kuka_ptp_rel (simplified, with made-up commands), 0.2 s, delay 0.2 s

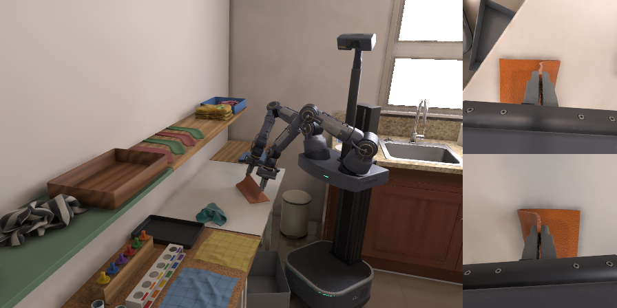R joints -98 -61 -124 119 -119 49 -28, 389 -406 824, 32 -12 -94, -92 20 -34, 3. L joints -53 81 -9 78 -41 32 -15, 441 -182 823, 34 4 -94, 92 -19 33, 3. Torso joints 593. Base. Camera 1532 1277 1670, -49 -81 -33, -86 51 1

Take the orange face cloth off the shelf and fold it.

R: PTP_REL {A1 2.25, A2 -2.81, A3 -1.22, A4 1.06, A5 -5.89, A6 0.14, A7 1.91}
R: GRIP(0.0)
L: PTP_REL {A1 -2.67, A2 2.13, A3 -2.26, A4 1.19, A5 -0.59, A6 -2.89, A7 3.81}
L: GRIP(0.4)
